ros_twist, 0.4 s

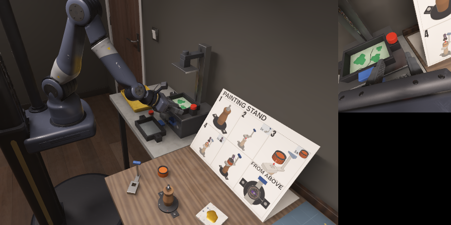R 505 -273 154, 84 -13 -52, -16 -99 0, 48. Base. Camera 41 -1019 699, 41 73 -54, 88 -48 2

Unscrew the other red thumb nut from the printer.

twist: {linear: {x: 0.137, y: -0.032, z: 0.011}, angular: {x: 0.00, y: -0.02, z: -0.06}}
gripper: {position: 0.048}
cmd_vel: {linear: {x: 0.000, y: 0.000}, angular: {z: 0.000}}
